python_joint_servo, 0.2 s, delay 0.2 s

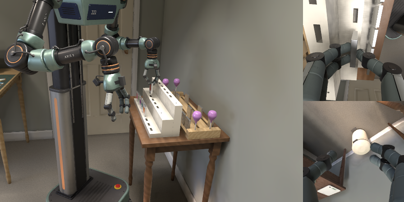R joints -8 32 120 30 -96 -75, 411 -337 265, 21 0 -98, 0 100 0, 56, tips 0 -37 145, 12 36 146, -12 36 146. L joints -27 17 127 14 -96 46, 276 290 191, 3 2 -100, -81 -59 -4, 5, tips 0 12 145, 12 -11 147, -12 -11 147. Torso joints 928. Base. Camera 809 -1025 630, -34 86 -37, 92 39 6
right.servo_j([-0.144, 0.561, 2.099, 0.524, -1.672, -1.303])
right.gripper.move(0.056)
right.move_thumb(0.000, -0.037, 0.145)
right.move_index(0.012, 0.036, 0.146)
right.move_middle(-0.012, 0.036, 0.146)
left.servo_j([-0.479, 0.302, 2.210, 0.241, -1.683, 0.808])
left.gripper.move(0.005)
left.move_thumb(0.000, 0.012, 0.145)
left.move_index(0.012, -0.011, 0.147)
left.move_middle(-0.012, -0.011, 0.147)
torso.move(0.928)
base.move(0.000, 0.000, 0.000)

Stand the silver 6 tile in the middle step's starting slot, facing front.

right.gripper.move(0.057)
right.move_index(0.012, 0.037, 0.146)
right.move_middle(-0.012, 0.037, 0.146)
left.servo_j([-0.478, 0.300, 2.205, 0.239, -1.678, 0.804])
left.gripper.move(0.000)
left.move_thumb(0.000, 0.001, 0.140)
left.move_index(0.012, -0.002, 0.143)
left.move_middle(-0.012, -0.002, 0.143)
